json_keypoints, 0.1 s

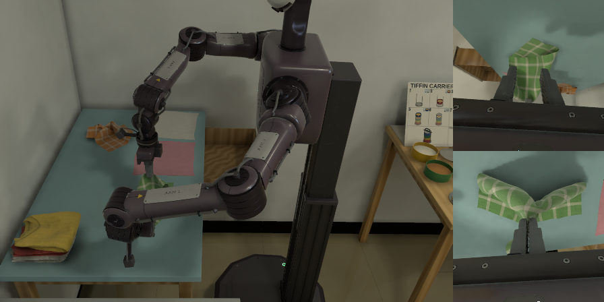R 485 95 1009, 0 0 -100, -2 -100 0, 2. L 468 324 987, 0 -71 -71, 100 1 0, 33. Base. Camera 218 1179 1868, 1 -82 -57, -100 -4 4
{"right": {"points": [485.0, 95.0, 1129.0, 485.4, 106.0, 1009.0, 485.1, 84.3, 1009.0]}, "left": {"points": [468.0, 408.4, 1071.4, 494.6, 323.7, 986.4, 441.9, 323.4, 986.6]}, "base": [0.0, 0.0, 0.000]}

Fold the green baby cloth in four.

{"right": {"points": [482.9, 93.7, 1149.3, 482.9, 103.6, 1029.2, 482.5, 83.6, 1029.3]}, "left": {"points": [467.9, 408.4, 1071.8, 494.5, 323.8, 986.8, 441.8, 323.5, 987.0]}, "base": [-0.1, 0.0, 0.000]}
